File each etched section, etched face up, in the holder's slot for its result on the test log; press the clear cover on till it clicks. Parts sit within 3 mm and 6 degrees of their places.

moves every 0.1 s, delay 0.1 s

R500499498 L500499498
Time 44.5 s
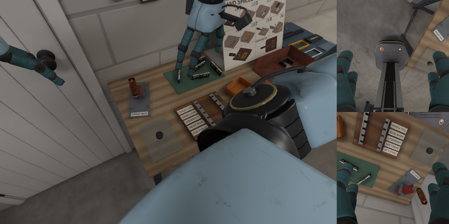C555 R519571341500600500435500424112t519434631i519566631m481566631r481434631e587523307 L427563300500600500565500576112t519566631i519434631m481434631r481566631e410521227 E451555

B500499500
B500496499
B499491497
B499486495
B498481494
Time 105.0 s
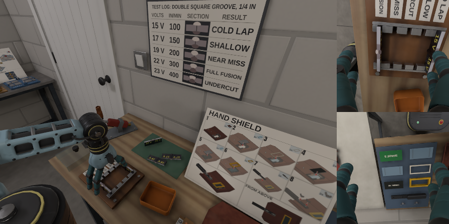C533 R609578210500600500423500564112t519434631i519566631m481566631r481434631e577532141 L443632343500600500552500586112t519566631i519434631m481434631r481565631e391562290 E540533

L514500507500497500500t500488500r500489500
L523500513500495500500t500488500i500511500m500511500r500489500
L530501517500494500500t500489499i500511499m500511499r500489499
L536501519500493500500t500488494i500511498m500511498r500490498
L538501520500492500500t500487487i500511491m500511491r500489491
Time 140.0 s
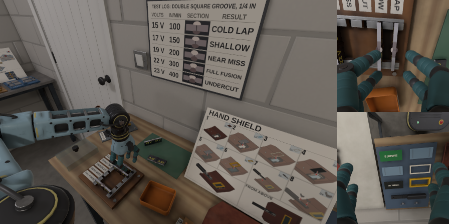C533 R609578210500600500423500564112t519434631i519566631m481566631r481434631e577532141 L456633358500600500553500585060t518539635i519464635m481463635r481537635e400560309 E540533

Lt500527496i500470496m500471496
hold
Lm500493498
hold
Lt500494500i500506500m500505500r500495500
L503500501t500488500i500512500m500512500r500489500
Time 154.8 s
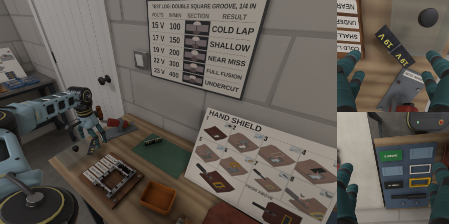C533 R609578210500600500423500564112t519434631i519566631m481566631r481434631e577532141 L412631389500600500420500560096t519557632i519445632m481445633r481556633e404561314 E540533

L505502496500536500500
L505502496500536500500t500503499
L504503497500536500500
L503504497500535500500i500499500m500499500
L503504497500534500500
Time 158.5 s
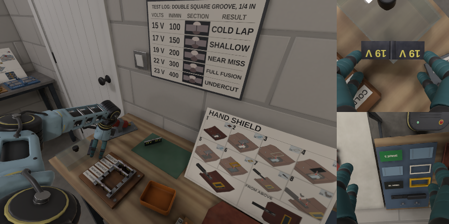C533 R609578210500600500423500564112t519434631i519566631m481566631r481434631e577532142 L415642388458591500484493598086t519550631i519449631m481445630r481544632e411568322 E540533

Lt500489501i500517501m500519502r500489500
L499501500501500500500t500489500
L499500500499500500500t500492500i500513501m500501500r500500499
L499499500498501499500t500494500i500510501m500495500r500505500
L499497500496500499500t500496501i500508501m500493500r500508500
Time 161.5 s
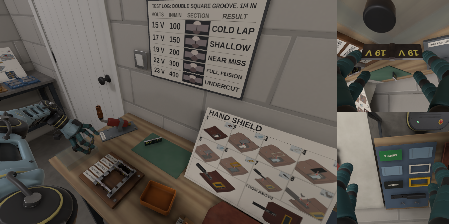C533 R609578210500600500423500564112t519434631i519566631m481566631r481434631e577532141 L409634387560580509484500599086t519550631i519448631m481454632r481544632e405565316 E540533

L500501499t500494500i500511501m500503500r500497500
Lt500491500i500517501m500510500r500491500
Lt500490501i500519501m500512500r500489500
Lt500491501i500515501m500506500r500494500
Lt500494501i500512501m500499500r500501500
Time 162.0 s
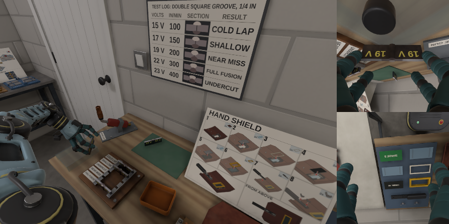C533 R609578210500600500423500564112t519434631i519566631m481566631r481434631e577532141 L409634387560580509484500599085t519549631i519448631m481462632r481536632e405566316 E540533

Lt500495500i500509501m500494500r500505500
Lt500497500i500505500m500497500r500502500
L500501499t500499500i500501500m500502500r500498500
Lt500502500i500498500m500501500r500499500
Lt500504500i500496500m500499500r500502500
Lt500510500i500490500m500485499r500515499
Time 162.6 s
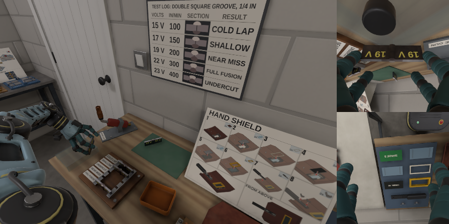C533 R609578210500600500423500564112t519434631i519566631m481566631r481434631e577532141 L409635387560580509484500599089t519551631i519446631m481460632r481538632e406566316 E540533

Lt500511500i500490500m500481499r500521499
Lt500504500i500496500
Li500502500
hold
Lr500502500
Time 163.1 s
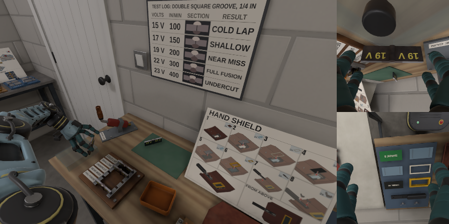C533 R609578210500600500423500564112t519434631i519566631m481566631r481434631e577532141 L409635387560580509484501599103t519559631i519440631m481442631r481558631e406566316 E540533

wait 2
L501498499
L501497499
L501493499500500502500
L501489499500500504500
L502484499499500511500
L504482499498500519500
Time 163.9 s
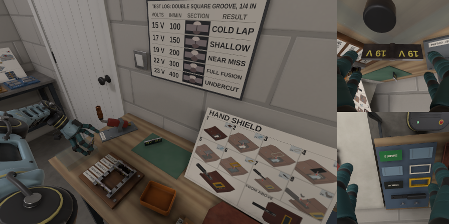C533 R609578210500600500423500564112t519434631i519566631m481566631r481434631e577532141 L409633387558581509484500599102t519559631i519441631m481441631r481559631e404564314 E540533

L504483499496500527500
L503486500495500534500
L501490501496504537500
L498495501498512538500
L497498501499515531500
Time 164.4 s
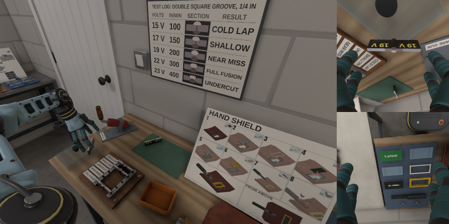C533 R609578210500600500423500564112t519434631i519566631m481566631r481434631e577532141 L409628387523597503486500599102t519559631i519441631m481441631r481559631e401559311 E540533

L498499500499512520500
hold
L500500499500502504500
hold
hold
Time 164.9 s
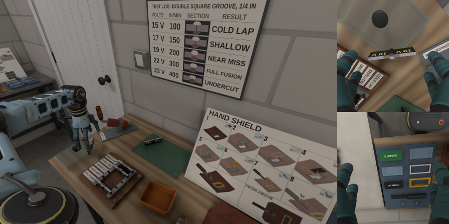C533 R609578210500600500423500564112t519434631i519566631m481566631r481434631e577532141 L408628387500600500498500600102t519559631i519441631m481441631r481559631e402559312 E540533

hold
L500499498500505500500t500494500i500507500m500506500r500494500
L500498498500510500500t500488500i500513500m500512500r500488500
L499497498500518500500t500488500i500512500m500512500r500488500
L499496498500525500500t500488500i500512500m500511500r500488500
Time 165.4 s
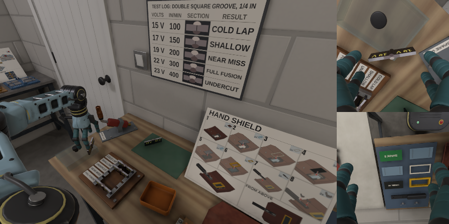C533 R609578210500600500423500564112t519434631i519566631m481566631r481434631e577532141 L408628387500600500507500600082t519549631i519451631m481450631r481550631e402559312 E540533

L499496498500531500500t500488500i500512500m500511500r500488500
L499496498500534500500t500488500i500512500m500512500r500488500
L499498499500535500500t500488500i500512500m500511500r500488500
L499501499500536500500t500488500i500512500m500512500r500488500
L500503499500536500500t500488500i500512500m500512500r500488500
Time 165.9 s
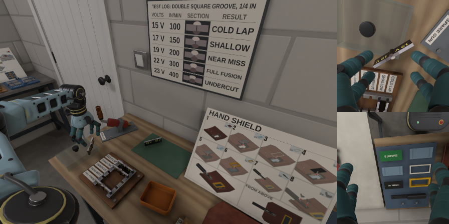C533 R609578210500600500423500564112t519434631i519566631m481566631r481434631e577532141 L408627387500600500549500587047t519530631i519467631m481466631r481533631e402559311 E540533

L500504499500536500500t500488500i500512500m500512500r500488500
L500504499500536500500t500495500i500511500m500513500r500488500
L499504499500536500500t500495500i500505500m500506500r500494500
L499504498500536500500i500505500m500505500r500495500
L499504498500535500500t500495499i500505499m500505499r500495499
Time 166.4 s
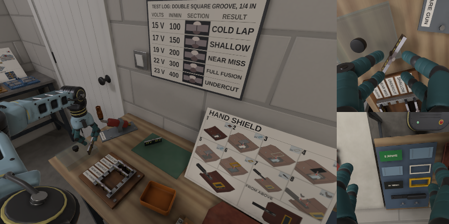C533 R609578210500600500423500564112t519434631i519566631m481566631r481434631e577532141 L407629387500600500585500553023t519519631i519480631m481480631r481520631e402559312 E540533

L499504498500532500500t500499500i500501500m500502500r500499500e499503500
L500503499500527500500i500501500r500499500e500504500
L500503499500521500500
L500503499500515500500
L499502498500509500500
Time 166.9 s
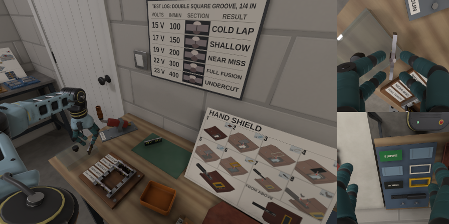C533 R609578210500600500423500564112t519434631i519566631m481566631r481434631e577532141 L407631386500600500598500520019t519518631i519482631m481482631r481518631e402560312 E540533

hold
hold
hold
hold
L501507500t500495500i500505500m500506500r500495500
L501513500
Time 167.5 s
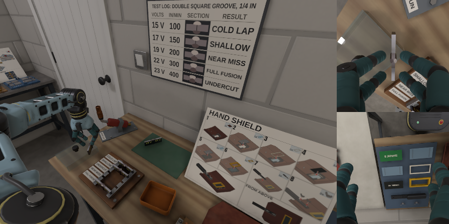C533 R609578210500600500423500564112t519434631i519566631m481566631r481434631e577532141 L407632386500600500599500516017t519517631i519483631m481483631r481517631e402560312 E540533

L501516500t500495500i500505500m500506500r500495500
L500514499t500495500i500505500m500506500r500495500
L500509499t500495500i500505500m500506500r500495500
L500505499t500495500i500505500m500506500r500495500
Lt500499500i500505500m500501500r500495500
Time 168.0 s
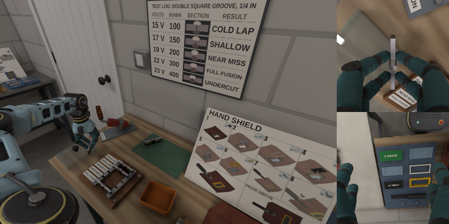C533 R609578210500600500423500564112t519434631i519566631m481566631r481434631e577532141 L407637386500600500599500516004t519510632i519490631m481490632r481510631e403561313 E540533

Lt500496498i500505498m500507497r500494498
Lt500492496i500511494m500513493r500489494
Lt500489494i500516491m500518490r500484491
Lm500517491
L501499498
L504494494t500490496i500515493m500516492r500485493
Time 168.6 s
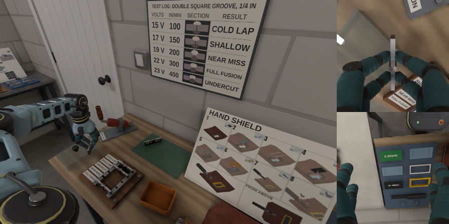C533 R609578210500600500423500564112t519434631i519566631m481566631r481434631e577532141 L407637386500600500599500516001t519508630i519491631m481492631r481509631e403561313 E540533

L509489488501499500500
L520487473502490501500
L532489458503480501500e480481468
L543493443504470501500
L551495435504463501500
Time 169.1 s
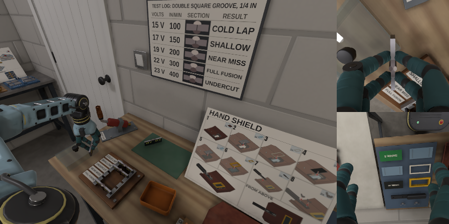C533 R609578210500600500423500564112t519434631i519566631m481566631r481434631e577531141 L414634378498600502596501527001t519508631i519491631m481492631r481509631e397555304 E540533

L554497430504459501500
L555499431504458502500e492485476
L550502436503461502500
L544504445502467502500
L533508457501478501500
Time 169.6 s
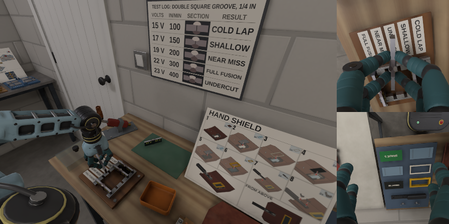C533 R609578210500600500423500564112t519434631i519566631m481566631r481434631e577532141 L434634354493599507569500572001t519508631i519491631m481492631r481509631e394549295 E540533

L523511470500488500500
L513509482
hold
hold
hold
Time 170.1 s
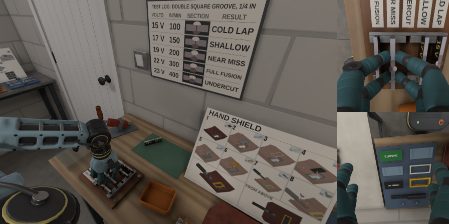C533 R609578210500600500423500564112t519434631i519566631m481566631r481434631e577532141 L442637344491599506558500582001t519508631i519491631m481492631r481509631e394549296 E540533

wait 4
L500500500
hold
hold
hold
L499500500498500501500
L499501500497501501500
L499504500
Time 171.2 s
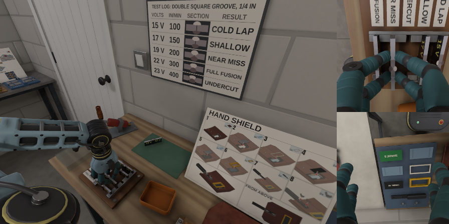C533 R609578210500600500423500564112t519434631i519566631m481566631r481434631e577532141 L442637344491599505558501582001t519508631i519491631m481492631r481509631e394549297 E540533

L500507499
L501508498
L502507497
L501506498498500498500
L500506499497500496500
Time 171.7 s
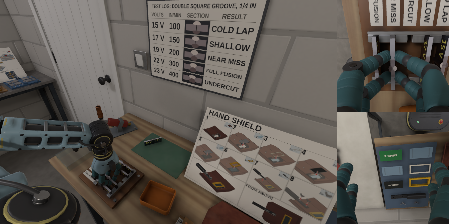C533 R609578210500600500423500564112t519434631i519566631m481566631r481434631e577532141 L442640344491600503559503581001t519508631i519491631m481492631r481509631e395550298 E540533

L498506501495500494500
L497505501495500493500
L498503501
hold
hold
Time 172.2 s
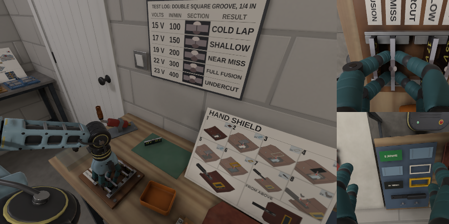C533 R609578210500600500423500564112t519434631i519566631m481566631r481434631e577532141 L441642344498600498559503581001t519508631i519491631m481492631r481509631e395550298 E540533

L499500499500500499500
hold
hold
hold
Lt500495498i500508496m500508496r500492496
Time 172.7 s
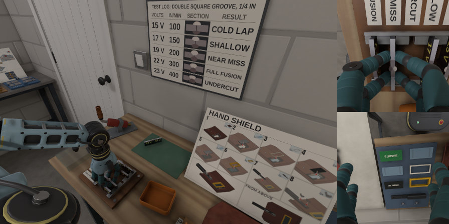C533 R609578210500600500423500564112t519434631i519566631m481566631r481434631e577532141 L441642344499600498559503581001t519508631i519491631m481491631r481509631e395550298 E540533

Lt500500501i500499500m500499500r500499500
L500499500t500502500i500498500m500498500r500502500
L500496500t500504500i500496500m500496500r500504500
L501486501500498500500t500508500i500493500m500492500r500508500
L504476505500495500500t500508500i500493500
L515475522500486500500t500505500i500495500
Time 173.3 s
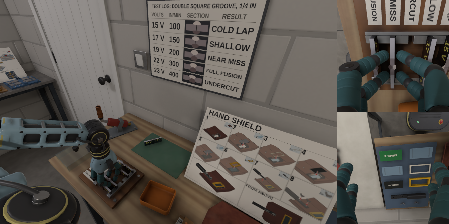C533 R609578210500600500423500564112t519434631i519566631m481566631r481434631e577532141 L442639344499600498557503582016t519516631i519484631m481484631r481516631e395549297 E540533

L527480541500477500500i500498500
L538490558500469500500
L544497567501465500500
L546501570502463500500
L547503570502462500500
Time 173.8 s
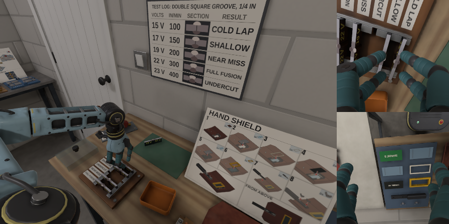C533 R609578210500600500423500564112t519434631i519566631m481566631r481434631e577532141 L455634365500600497523503597020t519518631i519482631m481482631r481518631e403560313 E540533

L547503570502462500500
L547504568502463500500e563533546
L544507564502465501500e567527539
L540509559503469501500e568518533
L532510547503477501500e560514524
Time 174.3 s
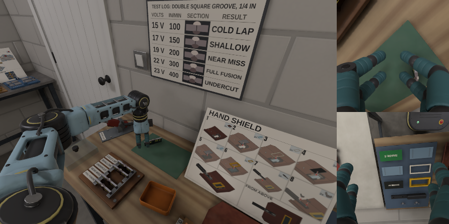C533 R609578210500600500423500564112t519434631i519566631m481566631r481434631e577532141 L472637392501600497474503597020t519518631i519482631m481482631r481518631e427573331 E540533

L524509535503486501500
L514506521
hold
L502501504502499500500
hold
